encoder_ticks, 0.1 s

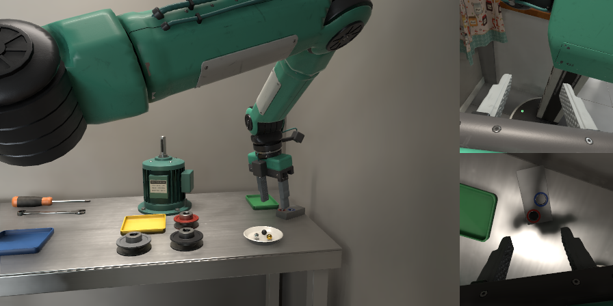R joints -39 115 10 89 101 -56 71, 537 -648 51, 8 -16 -98, -88 -47 1, 62. L joints 82 2 -79 88 -30 90 -79, 329 -151 257, -92 -13 -36, -14 99 0, 62. Torso joints 611. Camera -313 -396 327, 97 -16 -18, -16 -99 0
1599,3351,2157,3059,3196,1410,2861,62,2984,2067,1147,3054,1711,3076,1147,62,611

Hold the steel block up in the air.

1605,3366,2120,3076,3091,1468,2938,62,2984,2067,1147,3054,1711,3076,1147,62,611
